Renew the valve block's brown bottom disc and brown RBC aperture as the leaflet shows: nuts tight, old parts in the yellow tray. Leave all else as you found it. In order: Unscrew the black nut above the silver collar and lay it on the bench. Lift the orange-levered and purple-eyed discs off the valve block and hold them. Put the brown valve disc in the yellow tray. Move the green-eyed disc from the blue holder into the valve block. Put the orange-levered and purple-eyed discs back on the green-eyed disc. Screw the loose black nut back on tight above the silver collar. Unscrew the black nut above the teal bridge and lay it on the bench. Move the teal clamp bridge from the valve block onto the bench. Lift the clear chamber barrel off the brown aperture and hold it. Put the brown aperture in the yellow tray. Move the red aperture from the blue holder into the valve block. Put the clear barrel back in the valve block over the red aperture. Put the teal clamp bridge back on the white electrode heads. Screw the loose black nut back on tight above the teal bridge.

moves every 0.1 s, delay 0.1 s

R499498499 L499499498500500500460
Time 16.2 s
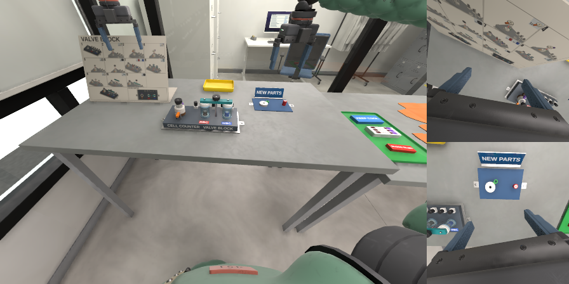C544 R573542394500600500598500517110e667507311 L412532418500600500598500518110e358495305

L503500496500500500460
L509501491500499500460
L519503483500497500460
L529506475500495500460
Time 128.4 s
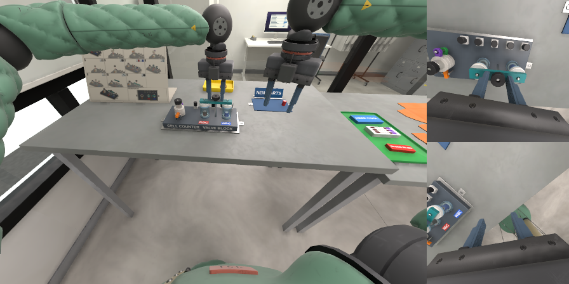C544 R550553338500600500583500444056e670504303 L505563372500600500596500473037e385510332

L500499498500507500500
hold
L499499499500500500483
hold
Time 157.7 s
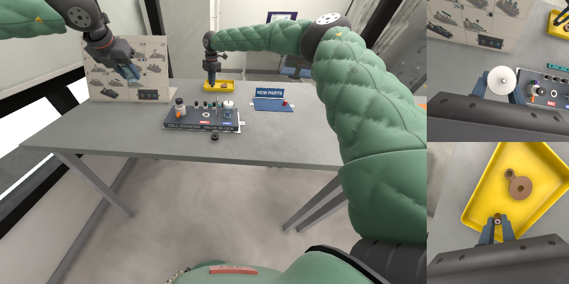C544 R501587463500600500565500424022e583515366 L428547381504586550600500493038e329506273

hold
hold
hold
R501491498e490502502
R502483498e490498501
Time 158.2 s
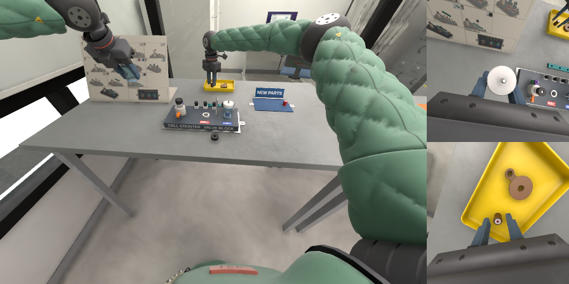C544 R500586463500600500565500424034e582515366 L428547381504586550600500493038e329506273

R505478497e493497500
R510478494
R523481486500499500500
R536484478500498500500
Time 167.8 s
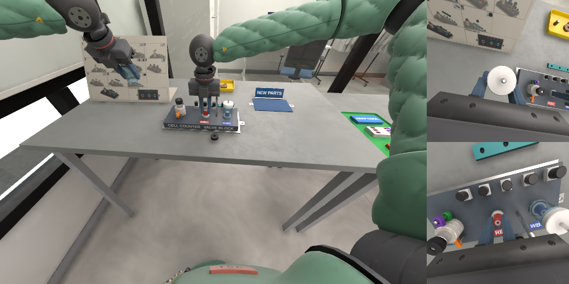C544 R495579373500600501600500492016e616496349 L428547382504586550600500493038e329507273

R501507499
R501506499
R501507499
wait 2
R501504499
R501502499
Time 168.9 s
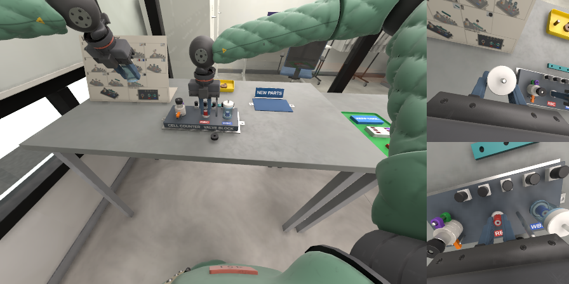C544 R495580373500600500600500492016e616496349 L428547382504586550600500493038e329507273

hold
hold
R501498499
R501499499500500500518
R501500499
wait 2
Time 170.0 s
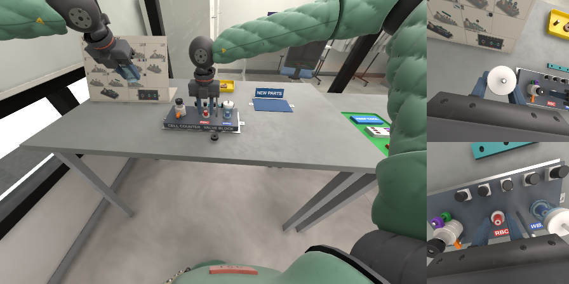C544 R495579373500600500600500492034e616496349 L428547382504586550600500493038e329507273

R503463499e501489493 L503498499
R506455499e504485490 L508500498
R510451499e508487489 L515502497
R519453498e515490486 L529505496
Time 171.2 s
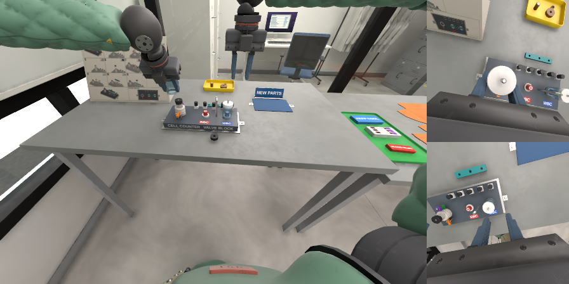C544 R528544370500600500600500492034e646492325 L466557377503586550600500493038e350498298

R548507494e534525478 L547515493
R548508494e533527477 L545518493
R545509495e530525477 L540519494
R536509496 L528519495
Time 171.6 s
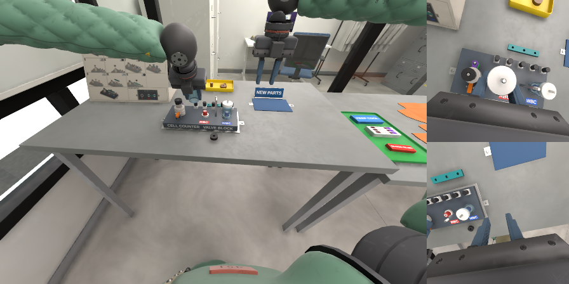C544 R549548368500600500600500492034e663503314 L486565375503586550600500493038e365496312

R525508496 L515517497
R512506497 L504512498499501499500
R504504498 L499506499
R501501499 L498502499500500500500
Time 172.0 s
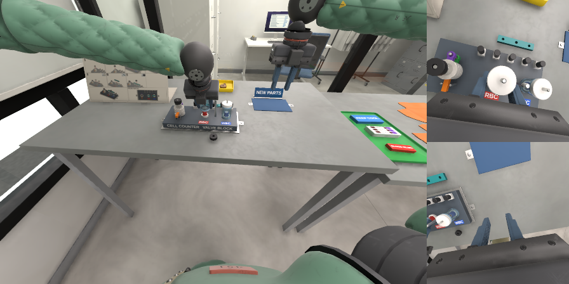C544 R561552367500600500600500492034e671511307 L494573374504587550600500492038e372499319

hold
hold
L500498498
hold
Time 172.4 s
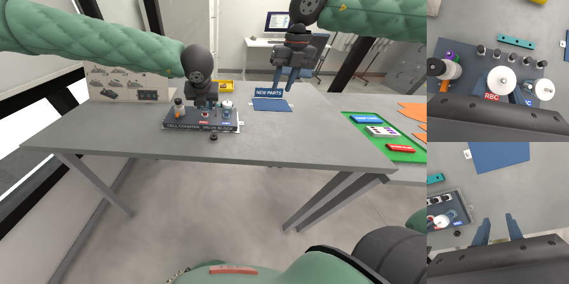C544 R562553368500600500600500492034e671511306 L494574374504587550600500492038e372499319

hold
R498498498 L498498499
R496498498 L497499499
hold
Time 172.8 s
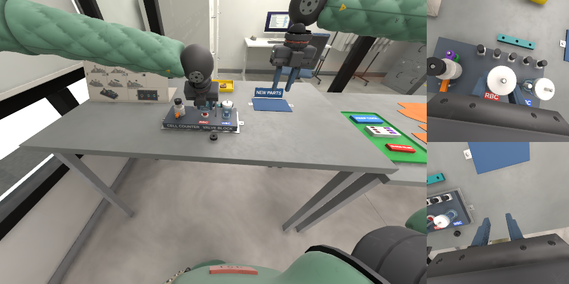C544 R562553368500600500600500492034e671511307 L494573374504587550600500492038e372499319

hold
L499498498
hold
hold
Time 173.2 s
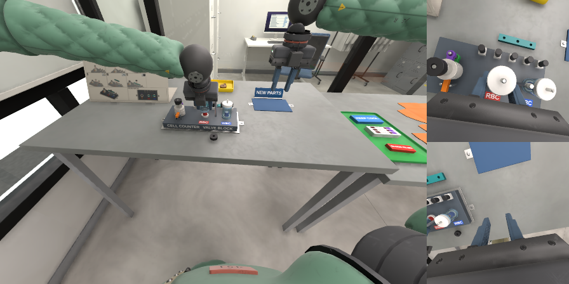C544 R561553367500600500600500492034e671511307 L494574374504587550600500492038e372499319

L499501499
L500504500
L500507500
L500509499
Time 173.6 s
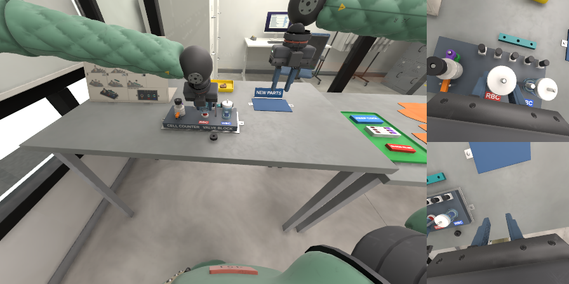C544 R561553367500600500600500492034e671511307 L494575374504587550600500492038e372500320

L499510498
L499509499
L499507499
L499504499
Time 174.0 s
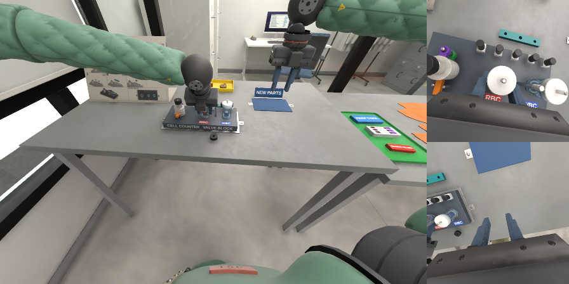C544 R561553367500600500600500492034e671511307 L494580374504587550600500492038e372502321

hold
L500499498
hold
L499499499
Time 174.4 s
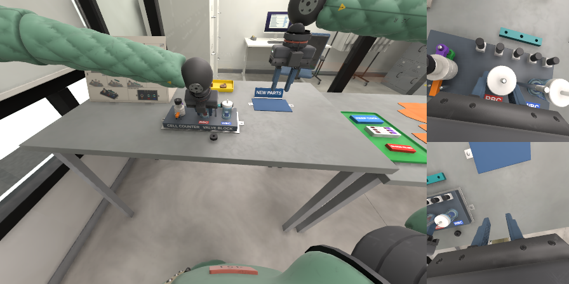C544 R561553367500600500600500492034e671511307 L494581374504587550600500492038e372503321

hold
hold
L499499499500500500511
hold
hold
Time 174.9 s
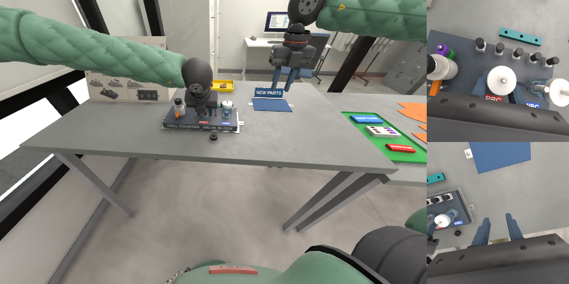C544 R561553367500600500600500492034e671511307 L494581374504587550600500492046e372503321

hold
L500496497
L499490494
L499482489e499490495
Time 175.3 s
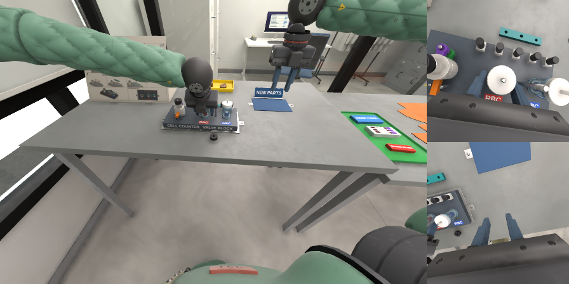C544 R561553367500600500600500492034e671511307 L494580373504587550600500492049e372503321

L498473484
L498466481499497500489
L498463482497491500500
L500466489496486500500
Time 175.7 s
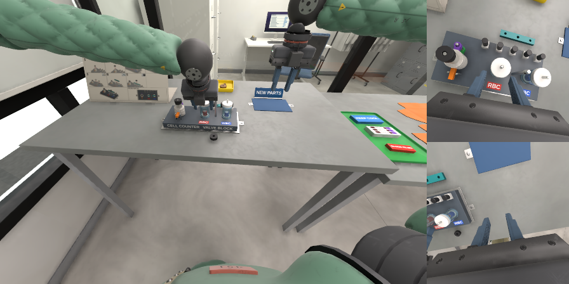C544 R561553367500600500600500492034e671511307 L493566366501588548600500498038e372493316

L503472501495483500500e520482503
L506482515493480499500e526489510
L509489528491474498500e534496518
L510497534490470497500e538504524
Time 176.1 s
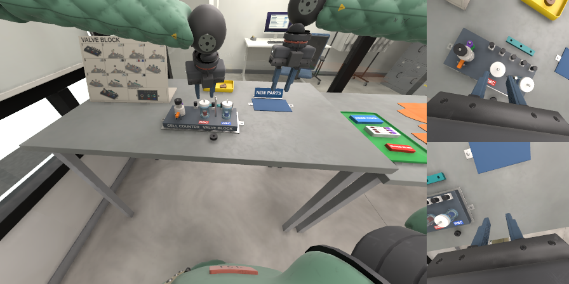C544 R561553368500600500600500492034e671511307 L495558370491591540597500524038e378487317

L511502536490467495500e536509525
L510506534491466494500e531513523
L510509534492466493500e530518523
L511513533493466492500e527522523
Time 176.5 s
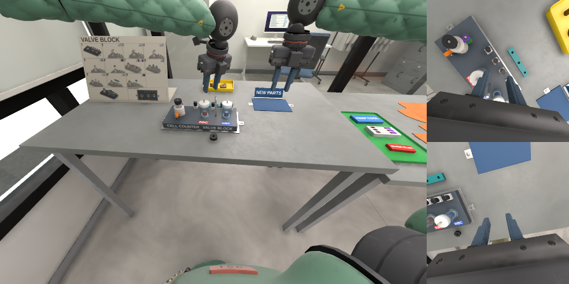C544 R561553367500600500600500492034e670511307 L500560386483597518573500568038e392489325

L512518532495467491500e522525521
L512526531496467490500e519529521
L510534526497469490500e513531518
L507537519498474491500
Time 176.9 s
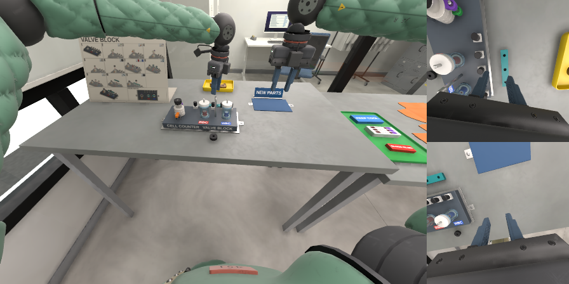C544 R561553367500600500600500492034e670511307 L505570400492600502532500595038e401498333

L504535510499481493500
L501525503501490496500
L500513499
L500505498
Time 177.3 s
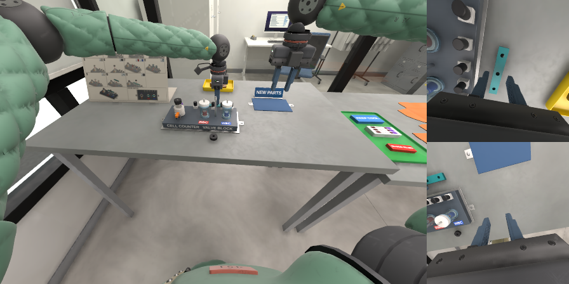C544 R561553367500600500600500492034e670511306 L507584404500600500508500600038e401508337

L500501499500500500500
hold
hold
hold
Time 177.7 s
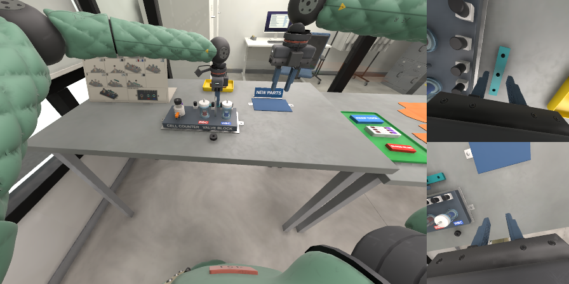C544 R561553367500600500600500492034e670511307 L508585404500600500508500600038e401509338

L499502499
L499507499
L499509499
L499507499
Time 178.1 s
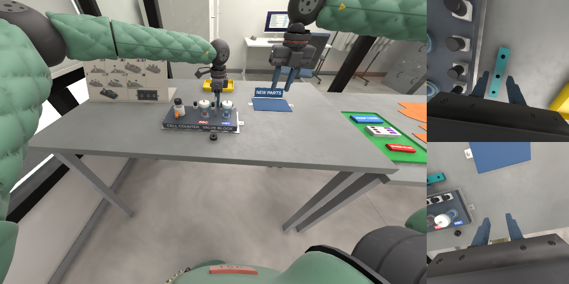C544 R561553367500600500600500492034e670511307 L507587404500600500508500600038e401510338

L500505499
L500503499
hold
L499499499
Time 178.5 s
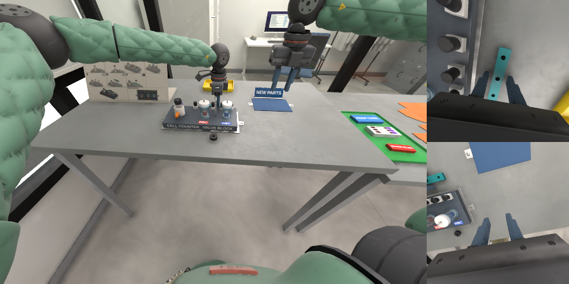C544 R561553367500600500600500492034e670511307 L508590404500600500508500600038e401511338

L499499499500500500475
hold
hold
hold
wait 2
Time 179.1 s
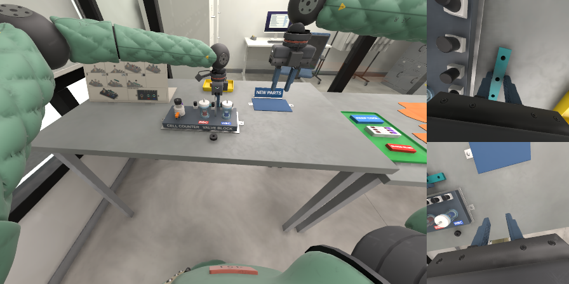C544 R561553367500600500600500492034e670511307 L508590404500600500508500600021e401511339

hold
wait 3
L499491499
L499482497
L498470489e500488496
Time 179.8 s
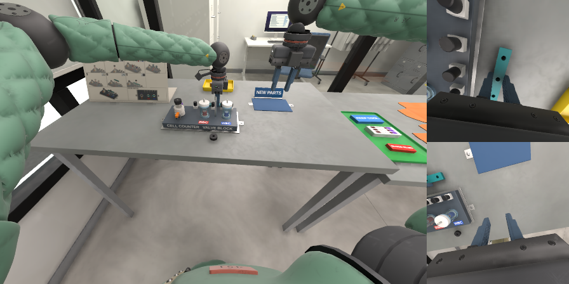C544 R561553367500600500600500492034e670511307 L508587404500600500508500600021e401510338

L497460479e496481492
L497458470e491480489
L497460462e489480487
L496464459e488482487
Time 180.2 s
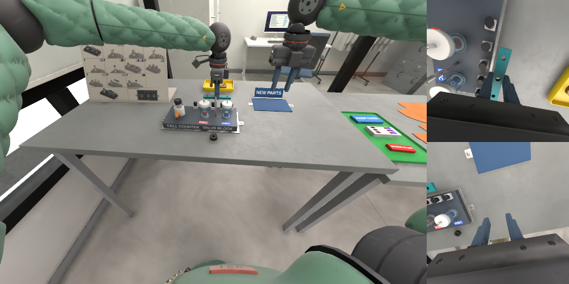C544 R561553367500600500600500492034e670511307 L507572395500600501508499600021e397502334

L496465457e488482486
L495470460e489485488
L496476463e491487489
L497488475
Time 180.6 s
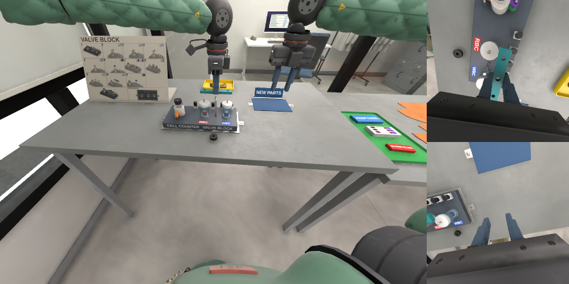C544 R561553367500600500600500492034e670511307 L505558377500600501508499600021e391492326

L498499485
L499505493
L499506498
hold
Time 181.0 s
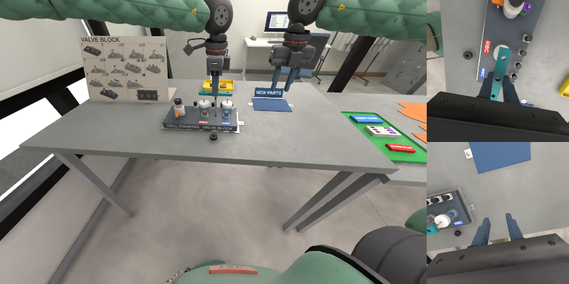C544 R561553367500600500600500492034e670511307 L505558372500600500508500600021e388490324

hold
L500498498
hold
hold
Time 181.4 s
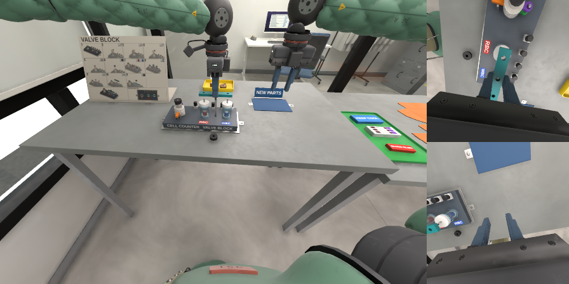C544 R561553367500600500600500492034e670511307 L505559372500600500508500600021e388490324

hold
hold
L499499499
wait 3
L500499499
L500501499
L500503499
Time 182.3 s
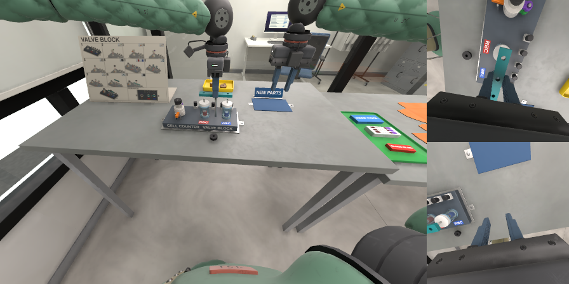C544 R561553367500600500600500492034e670511307 L505559372500600500508500600021e389490324

L499503499
L499503499
L499503499
L499504498
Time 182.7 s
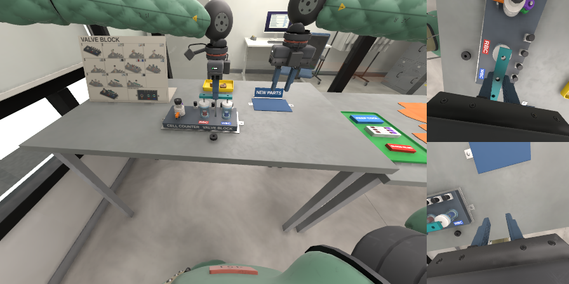C544 R561553367500600500600500492034e670511307 L505562372500600500508500600021e389491325

L499504498
L499503499
L500503499
L500504499
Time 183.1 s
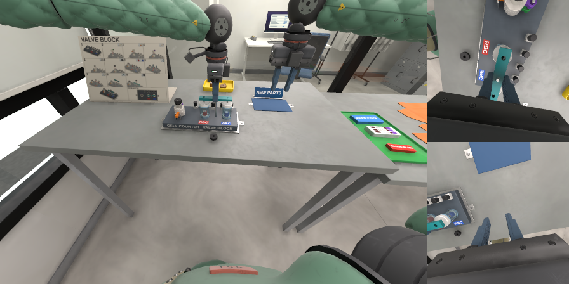C544 R561553367500600500600500492034e670511307 L505564372500600500508500600021e389492325

L499504499
L499503499
L499503499
hold
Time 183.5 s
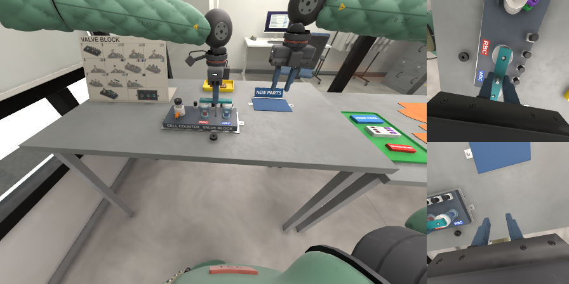C544 R561553367500600500600500492034e670511307 L505566372500600500508500600021e388493326

L499500499
hold
L499500499500500499500
hold
hold
L499499499500500500500
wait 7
L499499499500500500517
hold
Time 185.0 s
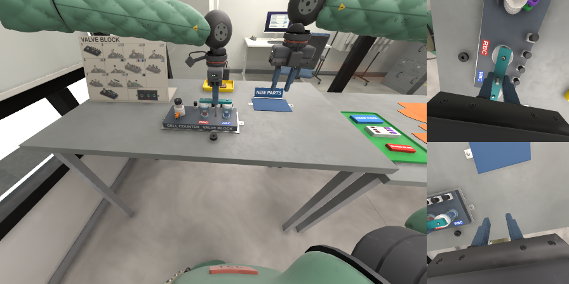C544 R561553367500600500600500492034e670511307 L505566372500600500508500600021e388494326

hold
hold
L500496498
L500491498
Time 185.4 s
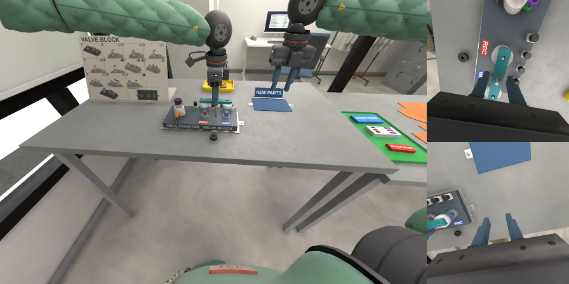C544 R561553367500600500600500492034e670511307 L505566372500600500508500600038e388494326

L500485498500499499500
L499477497500497499500
L498473495500494500500
L498479486500488500500
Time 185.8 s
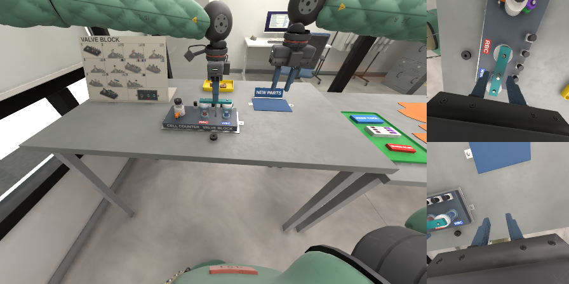C544 R561553367500600500600500492034e670511307 L505560372500600500506500600038e388491324

L498488477501482500500e499485491
L497499469500475500500e498484489
L496506465500469500500e498484488
L496513467500466500500e499486490
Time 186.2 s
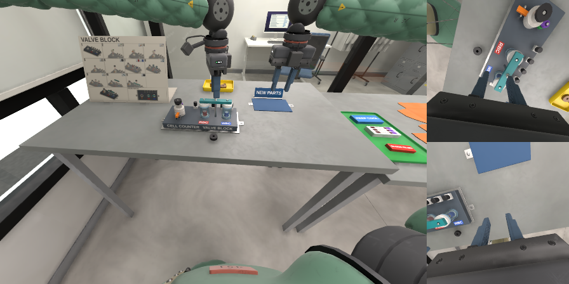C544 R561553367500600500600500492034e670511307 L505556363500600500479500598038e387484319

L497516470500466500500e502487492
L498522474500466500500e505489495
L498527478500465500500e508492498
L498532484499466499500e511495502
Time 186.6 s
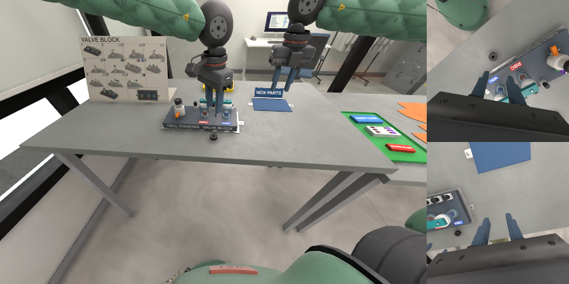C544 R561553368500600500600500492034e670511307 L503565349500600501429499571038e387475314

L498536488499468499500
L499531493500477500500
L499526496500486500500
L499516498500494500500
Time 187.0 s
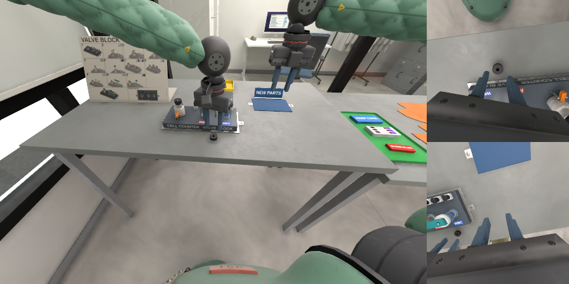C544 R561553368500600500600500492034e670511307 L503580345500600500407500536038e391474315

L499508499
hold
hold
hold
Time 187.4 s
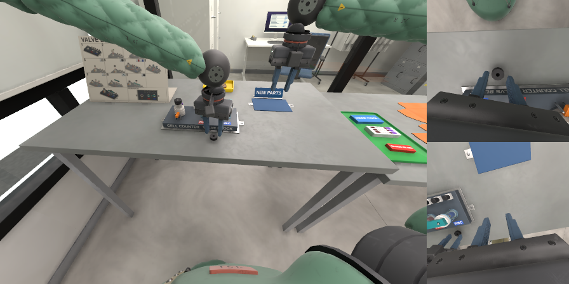C544 R561553367500600500600500492034e670511307 L503583345500600500406500533038e392475316

hold
L499504499
L499509498
L500511498
L500511499
